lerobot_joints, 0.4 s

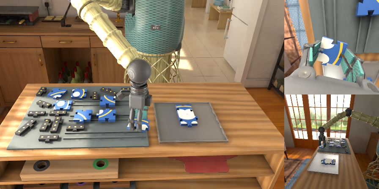R joints 110 18 48 80 -61 -61 -29, 868 -68 80, 0 0 -100, -97 25 0, 70. Torso joints 682. Base. Camera 1680 -42 725, -85 -1 -53, -3 100 2
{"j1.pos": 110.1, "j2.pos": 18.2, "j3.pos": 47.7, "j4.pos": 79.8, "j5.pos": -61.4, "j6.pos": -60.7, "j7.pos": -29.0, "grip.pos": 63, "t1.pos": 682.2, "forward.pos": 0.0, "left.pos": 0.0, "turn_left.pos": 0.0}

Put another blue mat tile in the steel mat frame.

{"j1.pos": 111.0, "j2.pos": 15.2, "j3.pos": 46.1, "j4.pos": 79.6, "j5.pos": -59.0, "j6.pos": -59.3, "j7.pos": -10.6, "grip.pos": 59, "t1.pos": 683.1, "forward.pos": 0.0, "left.pos": 0.0, "turn_left.pos": 0.0}
